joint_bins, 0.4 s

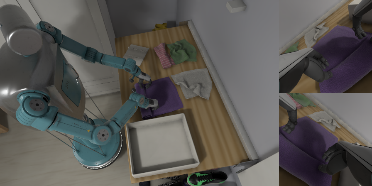R joints 45 18 -62 72 27 -60 53, 527 -87 821, -17 12 -98, 99 1 -17, 21, tips 15 29 125, 21 65 126, 4 65 126. L joints 34 9 -39 72 14 -66 37, 524 86 820, -18 -12 -98, -98 1 18, 20, tips 15 -29 124, 21 -64 125, 4 -64 125. Torso joints 394. Base. Camera 465 -670 1915, 1 55 -84, 98 -18 -11

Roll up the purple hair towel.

120 139 126 159 98 127 152 77 128 124 128 128 131 128 128 131 128 114 136 126 159 106 134 141 83 128 132 128 128 124 128 128 124 128 128 128 128 128
